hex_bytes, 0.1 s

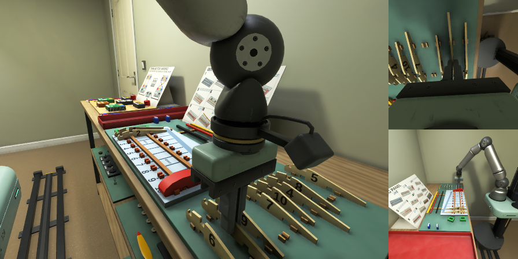R 56 208 223, 0 100 0, -83 0 -56, 3. Camera 250, 0 30 95, 100 -1 0

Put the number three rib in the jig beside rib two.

7D67F170C7FD8017C5FFE
